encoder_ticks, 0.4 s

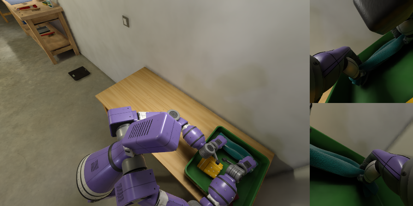R joints 99 39 -50 74 38 -40 26, 785 -234 847, 49 6 -87, 86 12 49, 11, tips 13 32 124, 20 57 126, 4 58 126, -12 51 122. L joints 120 -4 -89 68 17 -88 91, 704 -80 846, 47 15 -87, -83 -26 -49, 5, tips 16 -38 123, 20 -58 126, 4 -57 125, -12 -51 122. Torso joints 248. Base. Camera 118 -285 1778, 21 58 -79, 95 -31 3
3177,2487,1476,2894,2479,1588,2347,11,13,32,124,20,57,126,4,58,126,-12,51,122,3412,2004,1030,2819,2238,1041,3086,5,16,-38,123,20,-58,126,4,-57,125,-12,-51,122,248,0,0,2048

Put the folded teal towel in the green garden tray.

3154,2509,1480,2923,2486,1583,2355,0,18,58,114,20,39,119,5,48,122,-12,46,120,3397,1995,1033,2827,2240,1021,3094,0,18,-61,113,20,-42,119,4,-50,122,-12,-51,122,248,0,0,2048
